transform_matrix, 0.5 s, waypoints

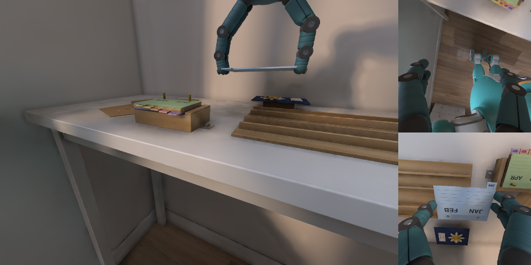R 479 -17 108, 0 0 -100, 15 99 0, 103, tips 0 -61 146, 12 60 147, -12 58 147. L 262 252 204, 0 0 -100, 0 -100 0, 126, tips 0 75 145, 12 -74 147, -12 -74 147. Base. Camera 186 20 91, 91 20 -35, 22 -98 0
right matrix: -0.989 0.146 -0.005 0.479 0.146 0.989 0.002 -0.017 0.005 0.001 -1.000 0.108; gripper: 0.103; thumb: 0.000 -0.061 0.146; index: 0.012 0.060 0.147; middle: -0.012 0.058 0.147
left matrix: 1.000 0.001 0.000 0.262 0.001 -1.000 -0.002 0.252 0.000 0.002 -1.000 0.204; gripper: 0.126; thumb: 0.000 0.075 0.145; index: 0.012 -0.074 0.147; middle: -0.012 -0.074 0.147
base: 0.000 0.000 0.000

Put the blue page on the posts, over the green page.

right matrix: -0.990 0.138 -0.008 0.461 0.138 0.990 0.010 0.104 0.009 0.009 -1.000 0.102; gripper: 0.088; thumb: 0.000 -0.054 0.147; index: 0.012 0.053 0.148; middle: -0.012 0.054 0.148
left matrix: 1.000 0.001 0.000 0.261 0.001 -1.000 -0.002 0.252 0.000 0.002 -1.000 0.204
